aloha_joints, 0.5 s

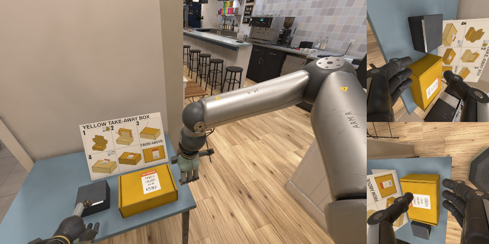R joints 116 39 -119 121 -66 -6 -10, 521 -180 224, 30 0 -95, -95 1 -30, 53, tips 0 -36 145, 23 34 146, 0 34 147, -23 35 147. L joints 104 51 -147 137 4 -61 -71, 501 175 165, 76 -16 -63, 61 -15 78, 57, tips 0 38 145, 23 -37 147, 0 -37 147, -23 -36 147. Torso joints 787. Base. Camera 136 -31 733, 77 -29 -56, -35 -94 0
[1.821, 0.888, -2.569, 2.393, 0.073, -1.065, -1.231, 0.45, 0.000, 0.038, 0.145, 0.023, -0.037, 0.147, 0.000, -0.037, 0.147, -0.023, -0.036, 0.147, 2.018, 0.672, -2.071, 2.111, -1.159, -0.110, -0.171, 0.42, 0.000, -0.036, 0.145, 0.023, 0.034, 0.146, 0.000, 0.034, 0.147, -0.023, 0.035, 0.147, 0.787, 0.000, 0.000, 0.000]

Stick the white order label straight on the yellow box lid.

[1.875, 1.321, -2.354, 2.391, -0.345, -0.667, -1.331, 0.54, 0.000, 0.044, 0.145, 0.023, -0.043, 0.147, 0.000, -0.043, 0.147, -0.023, -0.043, 0.147, 2.033, 0.703, -2.075, 2.131, -1.166, -0.105, -0.183, 0.43, 0.000, -0.037, 0.145, 0.023, 0.035, 0.146, 0.000, 0.035, 0.147, -0.023, 0.035, 0.147, 0.787, 0.000, 0.000, 0.000]
